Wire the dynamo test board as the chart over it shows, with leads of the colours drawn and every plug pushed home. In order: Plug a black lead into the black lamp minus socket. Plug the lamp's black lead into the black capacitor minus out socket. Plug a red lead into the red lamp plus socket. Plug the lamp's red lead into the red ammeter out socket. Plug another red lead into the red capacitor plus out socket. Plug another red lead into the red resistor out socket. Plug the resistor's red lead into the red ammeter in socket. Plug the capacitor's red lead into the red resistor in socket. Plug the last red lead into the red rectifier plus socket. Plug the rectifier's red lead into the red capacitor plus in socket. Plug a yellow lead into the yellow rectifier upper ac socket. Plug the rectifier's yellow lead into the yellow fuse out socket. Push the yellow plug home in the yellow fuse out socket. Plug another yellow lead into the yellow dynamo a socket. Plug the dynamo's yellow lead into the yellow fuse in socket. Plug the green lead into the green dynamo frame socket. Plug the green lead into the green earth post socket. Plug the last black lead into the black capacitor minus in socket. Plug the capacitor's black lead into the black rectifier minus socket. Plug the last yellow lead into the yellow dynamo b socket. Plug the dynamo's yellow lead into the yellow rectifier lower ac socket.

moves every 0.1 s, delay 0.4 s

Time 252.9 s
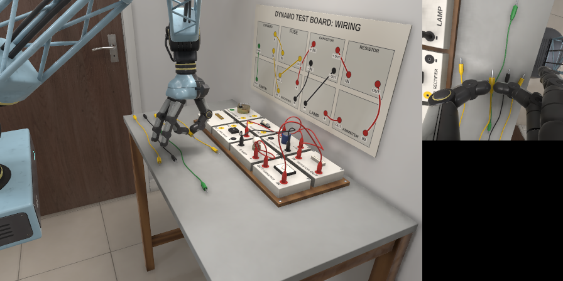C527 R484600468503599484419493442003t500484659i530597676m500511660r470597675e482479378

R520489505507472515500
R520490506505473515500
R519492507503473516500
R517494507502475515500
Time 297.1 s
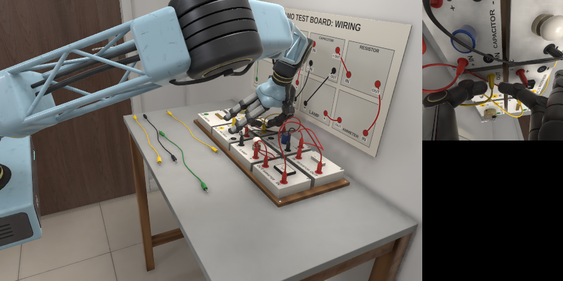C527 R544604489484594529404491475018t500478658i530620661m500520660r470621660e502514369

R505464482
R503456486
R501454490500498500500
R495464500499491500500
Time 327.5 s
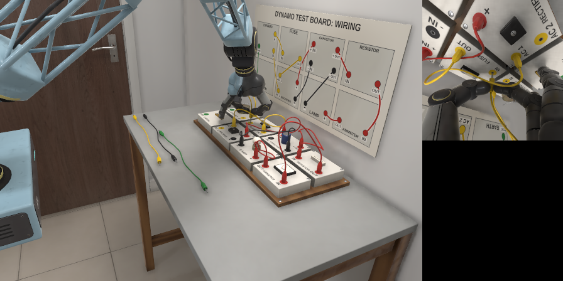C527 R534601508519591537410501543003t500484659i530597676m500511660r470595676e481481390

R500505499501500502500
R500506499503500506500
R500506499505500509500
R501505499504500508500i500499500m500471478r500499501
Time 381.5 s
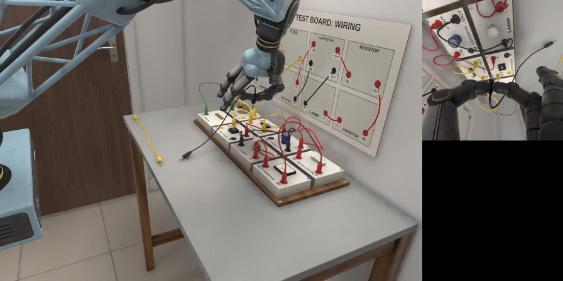C527 R533577477493593535400496492003t500483659i530594677m500510661r470595676e485485354

R512505502499532499500
R512505502499532498500
R512506502499532498500
R510506502499528499500
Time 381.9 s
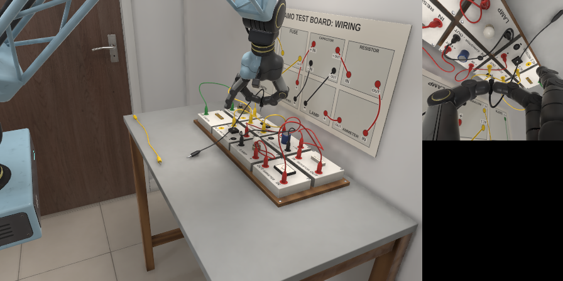C527 R538580478511593534408497539003t500483659i530594677m500510661r470595676e476473360

R508507501499522499500
R506512500499514499500
R502515501499506499500
R500511501499502500500
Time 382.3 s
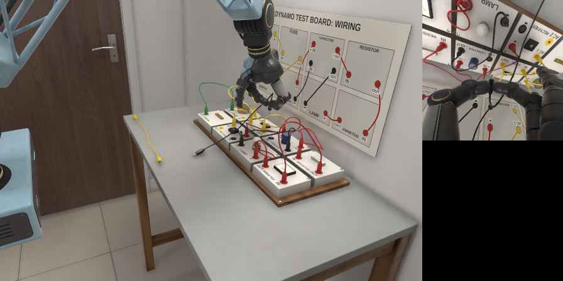C527 R544583478526593525436498577003t500483659i530594677m500510661r470595676e467464377

hold
hold
hold
R500508500
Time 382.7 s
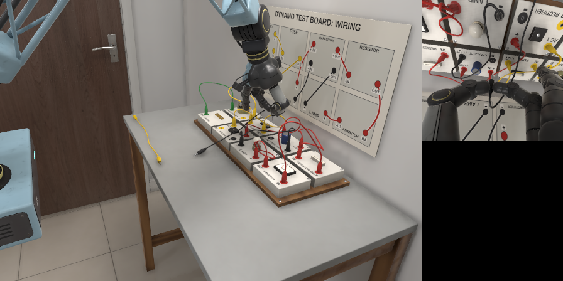C527 R546588479531593519451499587003t500483659i530594677m500510661r470595676e465463387

R500516499
R500520499
R500519500
R500518500
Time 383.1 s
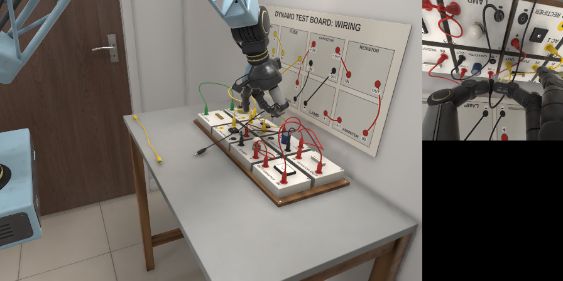C527 R546588479531593518451499587003t500483659i530594677m500510661r470595676e465463387

R500516500
R500509500
hold
hold
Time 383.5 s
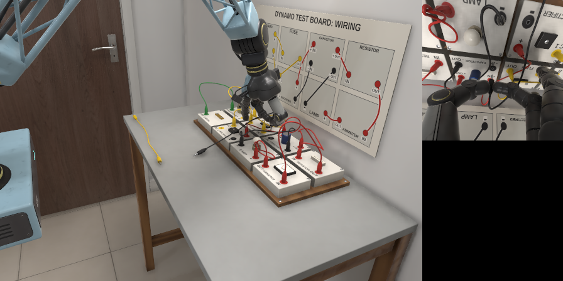C527 R546597479531593518451499587003t500483659i530594677m500510661r470595676e468466389

hold
hold
R499503500501500497500t500516490i500501499m500476484r500501500
R499505501502500494500t500519488m500473481
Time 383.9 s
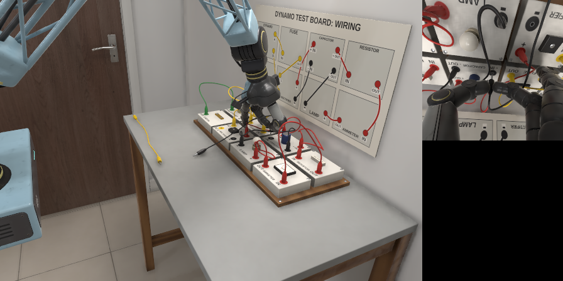C527 R546600479531593518451499587003t500483659i530594677m500510661r470595676e469467391

R499506502m500472480
R501505502r500499500
R502506500t500520487
R501504501
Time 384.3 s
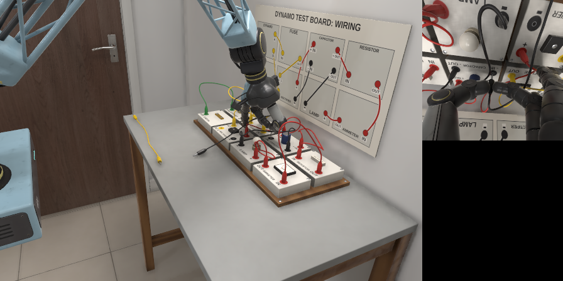C527 R546601479532593519451499587003t500483659i530594677m500510661r470595676e468467392

R499503501501500500500
R499504500502500501500
R500505500507500504500i500499501m500471478
R500505500511499506500
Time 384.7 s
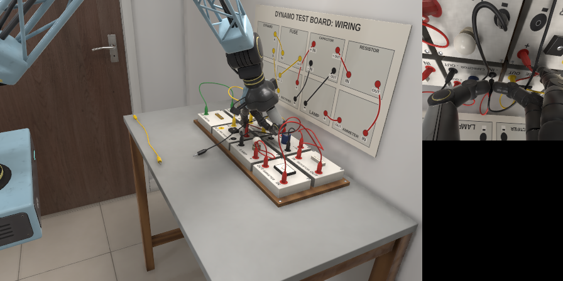C527 R547603479535591520451500587003t500484659i530595676m500510661r470594676e467466394

R501505499510499505500
R500504500505500503500
R499503501502500501500
hold
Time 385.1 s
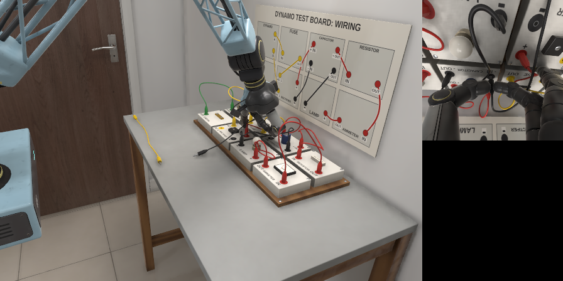C527 R546604480532591526451492587003t500484659i530595676m500511662r470594676e469468392

hold
hold
hold
R500503501t500524483i500500499m500463468
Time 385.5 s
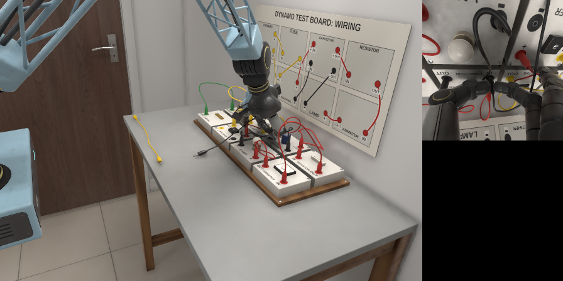C527 R546605479529590532451485586003t500485658i530594677m500511663r470594676e473470384

R500503501500500501500t500525482m500462466
R500504501m500461466
Ri500501500
R499504501
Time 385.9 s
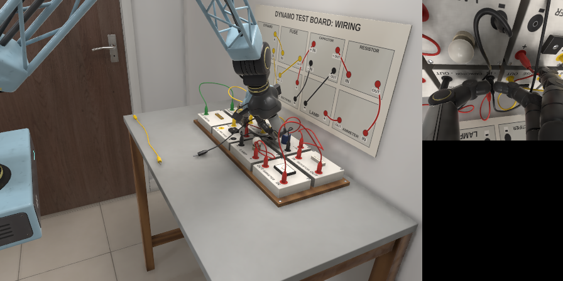C527 R546605479529590533451485586003t500485658i530594677m500511663r470594676e473470384

hold
hold
hold
R500507500
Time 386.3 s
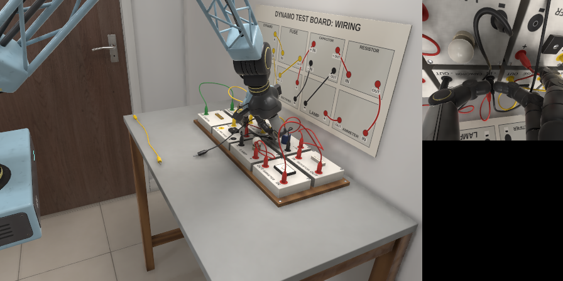C527 R547605479529590532451485586003t500485658i530594676m500511663r470594676e474471384

R500510500
R500511500
R500511500
R499510500
R499511500
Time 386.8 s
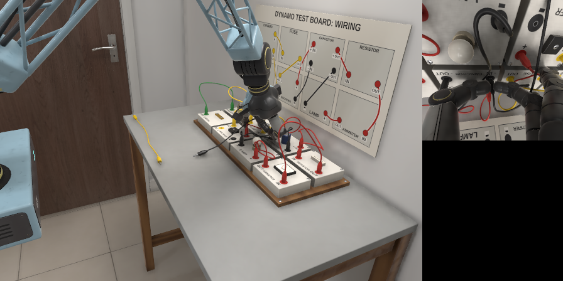C527 R547606479529590533451485586003t500485658i530595676m500511663r470594676e474471384

hold
hold
hold
R499509500t500522484i500503499m500464469r500503499
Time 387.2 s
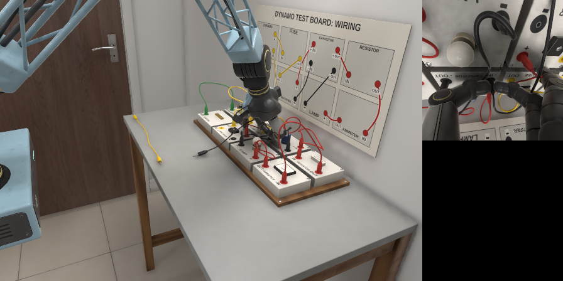C527 R547607479529590533451484586003t500485658i530595676m500511662r470594676e474471384

R499507500t500512492i500514492m500479484r500513494
R499506500t500499498i500517491m500500495r500522487
R499505500t500494500i500520487m500508498r500522486
Rt500493500i500518487m500509498r500516489
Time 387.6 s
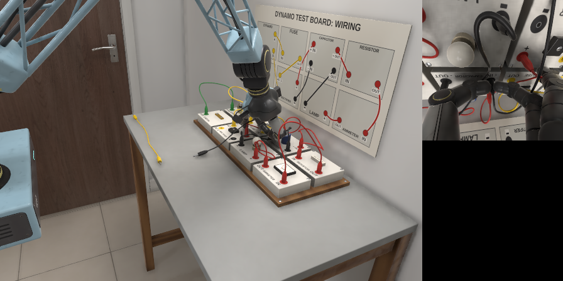C527 R547607479529590533451484586003t500485658i530595676m500511662r470594676e474471384

Rt500493501i500513490m500509500r500511491
R500499500t500497500i500508493m500504500r500507494
Rt500499500m500500501
Rr500502498
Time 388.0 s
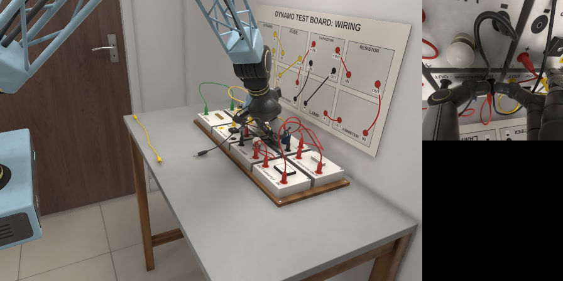C527 R547608479529590533451484586005t500484657i530611668m500512659r470613666e474472384

hold
Ri500503497
R500499500i500503497
R498492499i500503497
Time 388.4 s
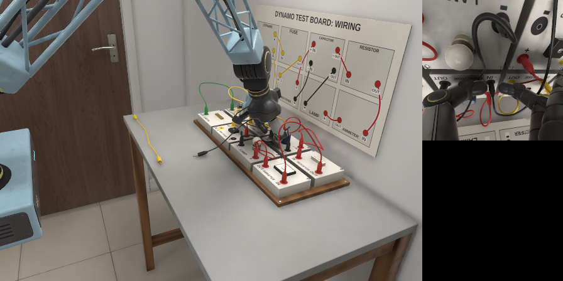C527 R546608479528590533451484586018t500478657i530622659m500520660r470624657e475472384

R495485497i500503497
R488480493i500503497
R484477490
R482467490i500505496
R484457491
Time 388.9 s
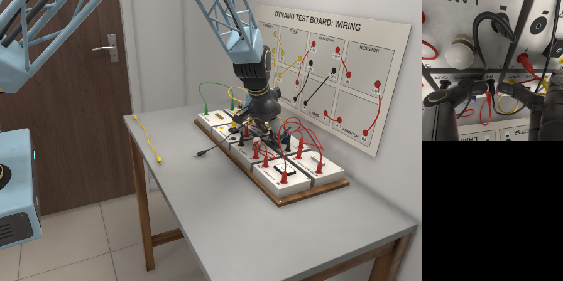C527 R546607479528590532451484586017t500478657i530618663m500519660r470624657e474471384

R487453494
R489456498498498503500i500505496
R482469500495495507500i500505496e498498482
R471483501491491512500e512510483
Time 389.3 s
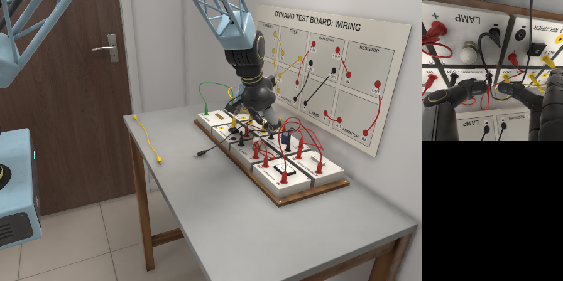C527 R540596475529590533451484586017t500478657i530616665m500519660r470624657e466463378

R459494501486488517500e521517493
R449502502482485520500
R446514503481484520500i500502498
R448526504481485519500
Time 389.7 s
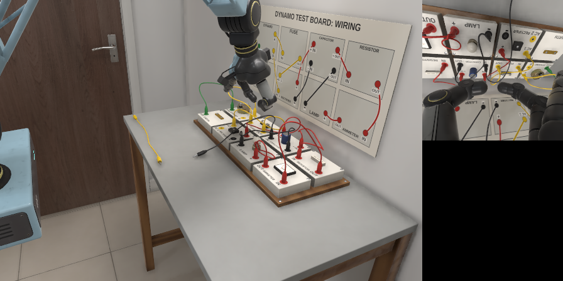C527 R533578474524592530449486585017t500478657i530622659m500519660r470624657e459457370

R456539503482488516500
R464549502485491512500
R477554501490494508500i500503497
R490554501
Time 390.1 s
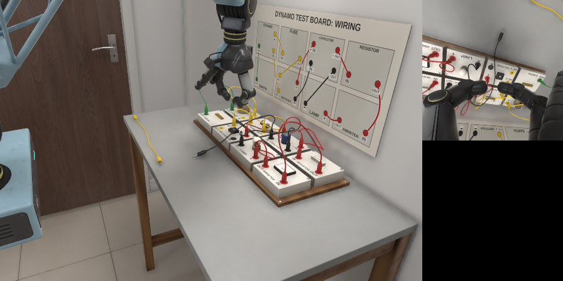C527 R512579474496599510435490576017t500478657i530623659m500519660r470624657e467464372

R497544500
R498530500500500500500
R500515500e507510501
hold
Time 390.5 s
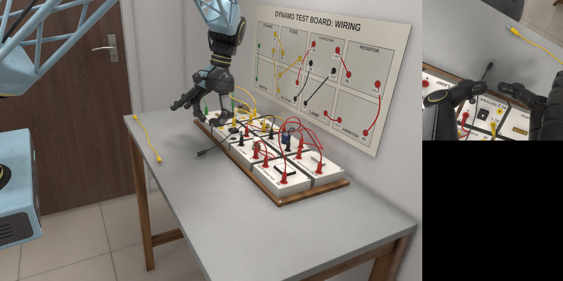C527 R496599474479597487427493568017t500478657i530623659m500519660r470624657e478476386

R500500499
hold
hold
R499500498501505499500
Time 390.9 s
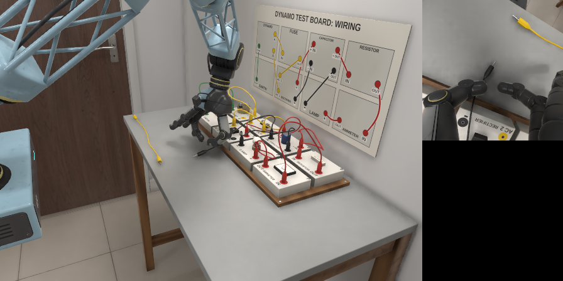C527 R496613474478596485427493568017t500478657i530622659m500519660r470624657e484484390

R498500496503510497500
R497499494504513496500
R496499494504513496500
R496500495504514495500
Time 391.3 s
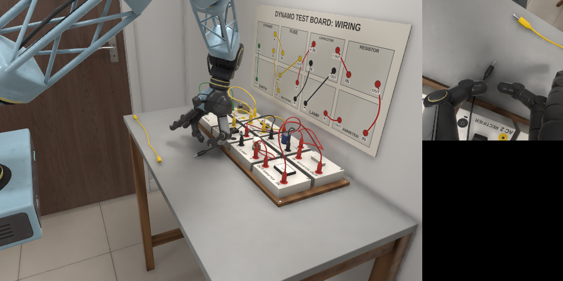C527 R496613474478596486427493567017t500478657i530622659m500519660r470624657e484484390

R497500495504514495500
R497500494503514495500
R497500494503514495500
R496500495503513495500
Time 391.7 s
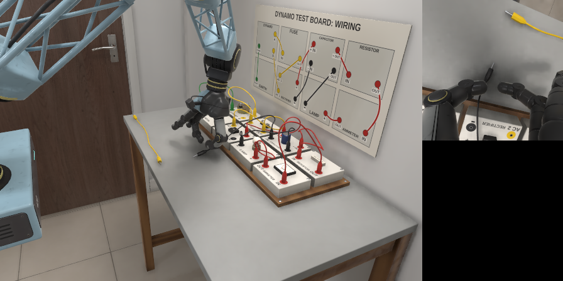C527 R495613472481598494439493579017t500478657i530622659m500519660r470624657e480478386

R496500495502512495500
R498505496501509496500
R498509499501505497500
R499512499
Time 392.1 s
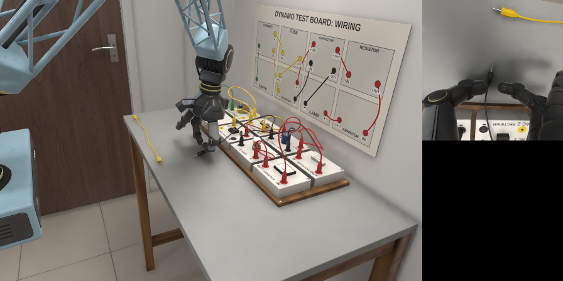C527 R494613470487599501455493589017t500478657i530622659m500519660r470624657e474471383

R500511500500501500500
R501507500
hold
hold
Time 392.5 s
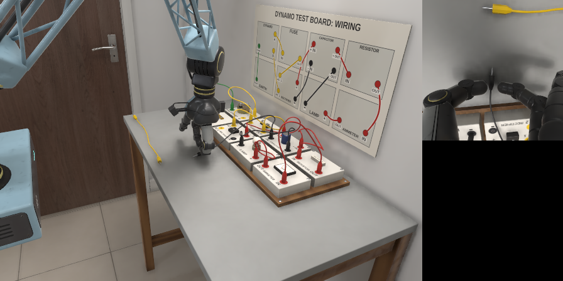C527 R493615468494600505469493595017t500478657i530622659m500519660r470624657e469467385

Rt500501501i500502498m500498500
Rt500505501m500495500
Rt500505500m500494499
Rt500505500i500503497m500494500
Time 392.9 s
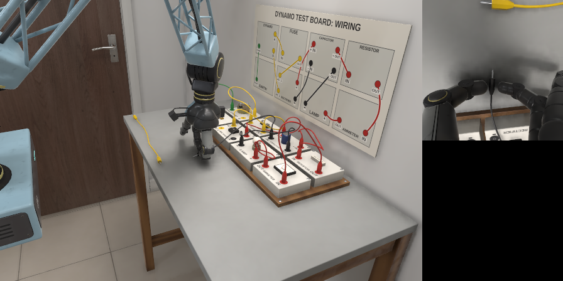C527 R493619468494600506470493595017t500478657i530622659m500519660r470624657e470468386

Rt500504500m500495500
Rt500503500m500495500
Rt500504500m500495500
Rt500500499m500497499
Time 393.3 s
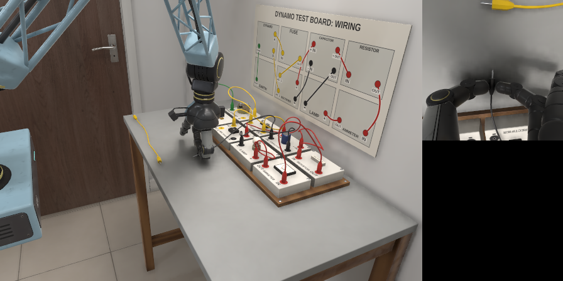C527 R493618468495600506470493595009t500482658i530621660m500515660r470624657e470468386

Rt500504496i500501499m500492494r500497503
Rt500508494i500497502m500486490r500494505
Rt500510493i500493505m500484489r500493506
Rt500511493i500493506m500484490r500492506
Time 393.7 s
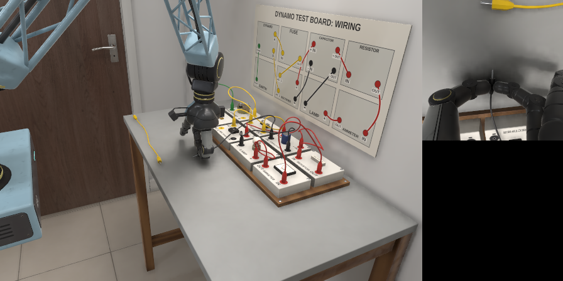C527 R493618468495600506470493595003t500484659i530621660m500511661r470624657e470468386

Ri500495503r500492506
Ri500498501r500492506
Ri500497502r500492505
Ri500493504r500492505
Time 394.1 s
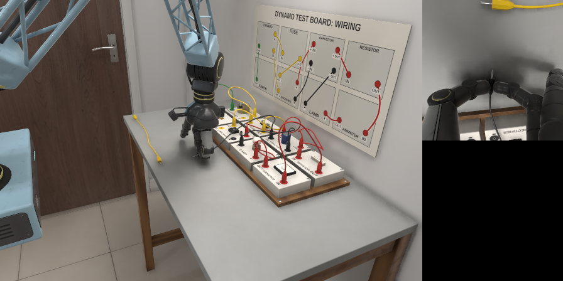C527 R493618468495600506470493595003t500484658i530612667m500511660r470619661e470468386

Rr500492505
Ri500496502r500492505
Ri500496502r500492505
Ri500496502r500491504
